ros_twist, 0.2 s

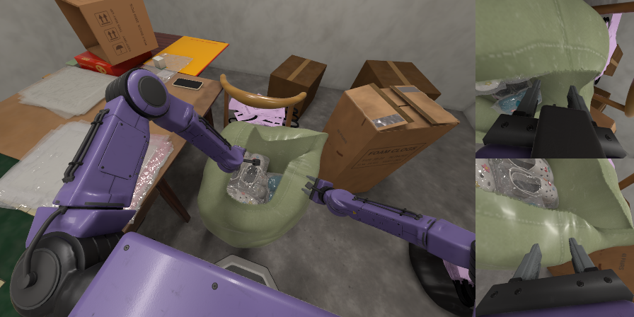R 589 -160 589, 62 39 -68, 75 -6 65, 53. L 586 169 664, 65 2 -76, 75 -11 65, 53. Camera 120 24 1320, 56 19 -81, 32 -95 0

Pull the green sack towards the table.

right_twist: {linear: {x: -0.051, y: -0.037, z: 0.207}, angular: {x: -0.02, y: 0.03, z: -0.01}}
right_gripper: {position: 0.074}
left_twist: {linear: {x: -0.055, y: 0.001, z: 0.156}, angular: {x: 0.03, y: 0.01, z: 0.00}}
left_gripper: {position: 0.074}
